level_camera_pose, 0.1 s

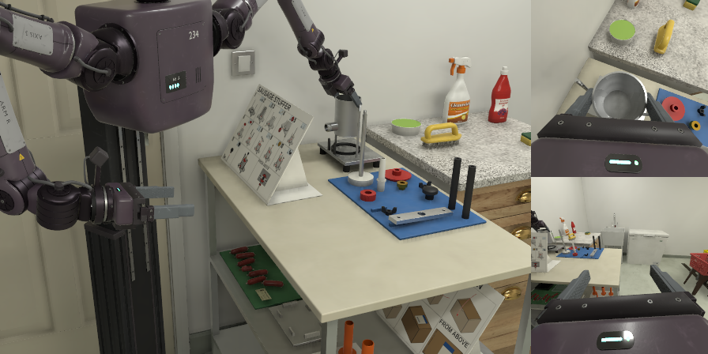R -161 485 1039, 90 14 40, 42 -12 -90, 110. L 286 599 2102, 51 77 39, 62 0 -79, 89. Base. Camera 821, 0 39 92, 100 0 0
R460621510590514540542488410110 L571650776551577539562500421089 B500500500

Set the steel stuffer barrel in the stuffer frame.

L571653775550577539562500421080
